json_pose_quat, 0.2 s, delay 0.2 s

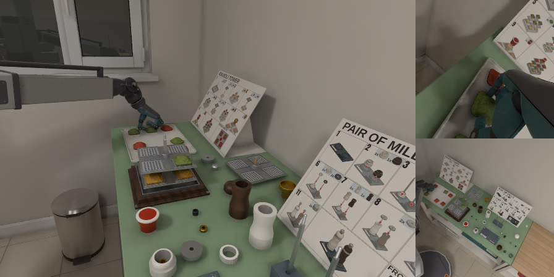R 543 691 5, -9 -6 -99, 93 36 -11, 18, tips 17 21 106, 17 76 104, 7 33 77, -8 29 70, -17 30 60. Base. Camera 744 -415 452, 6 92 -40, 100 -4 4
{"arm": {"position": [0.543, 0.691, 0.005], "rotation": [0.020, -0.565, -0.823, 0.052], "gripper": 0.018, "thumb": [0.017, 0.021, 0.106], "index": [0.017, 0.076, 0.104], "middle": [0.007, 0.033, 0.077], "ring": [-0.008, 0.029, 0.070], "little": [-0.017, 0.030, 0.060]}, "base": [0.000, 0.000, 0.000]}

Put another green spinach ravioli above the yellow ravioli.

{"arm": {"position": [0.546, 0.673, 0.029], "rotation": [0.020, -0.567, -0.822, 0.052], "gripper": 0.003, "thumb": [0.018, 0.032, 0.102], "index": [0.019, 0.065, 0.101], "middle": [0.007, 0.032, 0.072], "ring": [-0.008, 0.029, 0.065], "little": [-0.017, 0.031, 0.058]}}
